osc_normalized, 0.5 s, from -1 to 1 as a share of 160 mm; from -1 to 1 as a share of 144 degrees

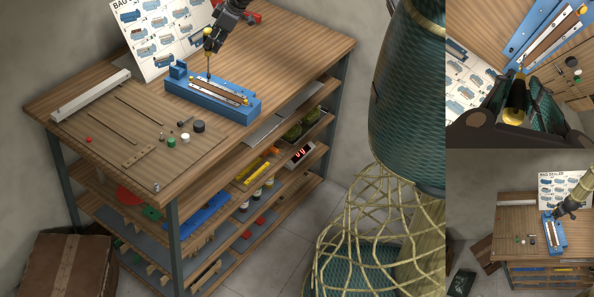R 607 -428 222, 43 -11 -90, 21 98 -2, 30. Base. Camera 601 1130 1276, -1 -71 -70, -100 1 0

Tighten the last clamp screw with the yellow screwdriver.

[0.025, 0.057, 0.000, 0.001, 0.003, -0.205, 1.00, 0.000, 0.000, 0.000]
